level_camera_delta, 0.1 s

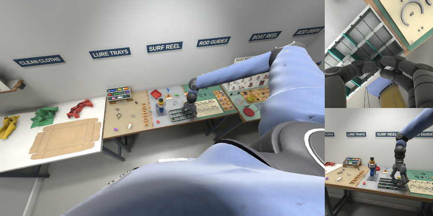R 240 892 515, 7 100 -5, 84 -8 -54, 8, tips 0 -17 159, 15 14 160, -15 13 161. Head -15 56. Camera 936, 0 83 55, 100 0 0

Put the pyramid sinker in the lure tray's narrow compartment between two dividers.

R500503501500500500492t500509495i500495497m500492496 E500500
